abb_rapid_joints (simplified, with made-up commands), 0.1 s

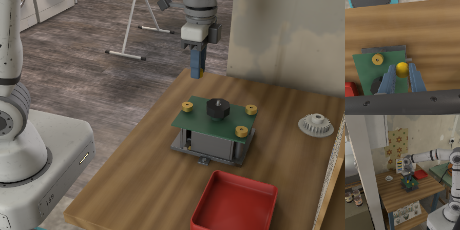R joints -31 8 107 0 66 34, 443 227 1003, 0 -1 -100, 6 100 -1, 23. Torso joints 385. Base. Camera 641 -534 1412, -27 78 -56, 95 33 0
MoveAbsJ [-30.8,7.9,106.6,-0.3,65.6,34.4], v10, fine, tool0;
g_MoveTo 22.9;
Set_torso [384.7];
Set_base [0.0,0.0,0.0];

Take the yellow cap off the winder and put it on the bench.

MoveAbsJ [-36.9,7.7,110.5,0.1,62.1,40.4], v300, fine, tool0;
g_MoveTo 0.0;
Set_base [0.1,0.0,0.0];
